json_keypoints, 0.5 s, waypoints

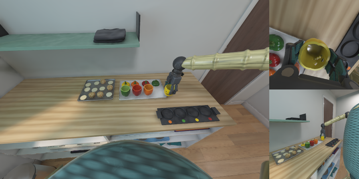R 688 -170 920, 1 0 -100, -93 -35 -1, 75. Base. Head 11 45. Camera 130 14 1437, 69 13 -71, 19 -98 0
{"arm": {"points": [685.9, -170.1, 1039.8, 732.1, -153.3, 920.4, 643.1, -187.0, 919.2]}, "base": [0.0, 0.0, 0.000], "head": [0.188, 0.793]}

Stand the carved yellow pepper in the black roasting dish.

{"arm": {"points": [598.2, -306.5, 1043.2, 624.0, -269.6, 923.3, 573.8, -344.3, 923.2]}}
